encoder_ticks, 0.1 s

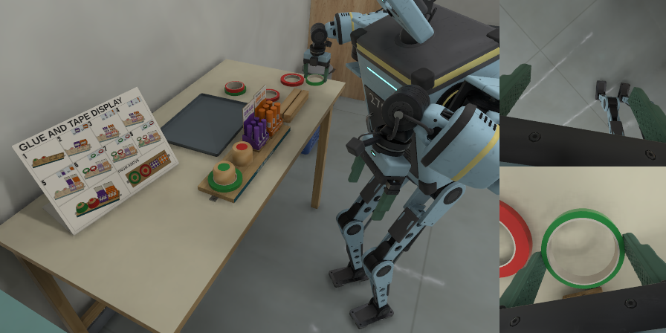R joints 109 145 -104 122 80 -79 -64, 46 -613 61, -4 -4 -100, -68 73 0, 86. L joints 125 73 -78 125 99 -102 -134, 395 341 286, 20 1 -98, -12 -99 -3, 110. Torso joints 457. Base. Camera 779 807 833, -21 -74 -64, -96 29 -3
3293,3700,861,3440,2954,1152,1317,86,3468,2877,1165,3469,3176,886,524,110,457,0,0,2048

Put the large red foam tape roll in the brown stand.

3207,3693,823,3463,2955,1255,1320,86,3466,2876,1163,3468,3175,887,525,110,457,0,0,2048
